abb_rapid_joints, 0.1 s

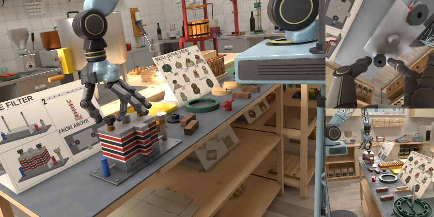R joints -19 38 28 110 -28 39 -142, 528 409 195, 0 -1 -100, -90 -44 0, 43, tips 0 -34 176, 30 125 157, 0 32 178, -30 124 157. Torso joints 659. Base. Camera -110 1036 472, 54 -79 -30, -84 -52 -13
MoveAbsJ [-19.5,38.2,28.0,109.8,-27.9,39.0,-141.5], vmax, fine, tool0;
g_MoveTo 42.7;
Set_thumb [0.0,-34.1,175.9];
Set_index [30.3,124.9,156.6];
Set_middle [0.0,31.9,178.0];
Set_ring [-30.3,124.3,157.1];
Set_torso [659.0];
Set_base [0.0,0.0,0.0];

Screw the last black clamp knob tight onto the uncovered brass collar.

MoveAbsJ [-19.8,38.2,27.7,109.7,-27.5,39.0,-140.3], vmax, fine, tool0;
g_MoveTo 33.1;
Set_thumb [0.0,-29.2,175.9];
Set_index [30.3,125.0,156.5];
Set_middle [0.0,27.0,178.0];
Set_ring [-30.3,123.8,157.6];
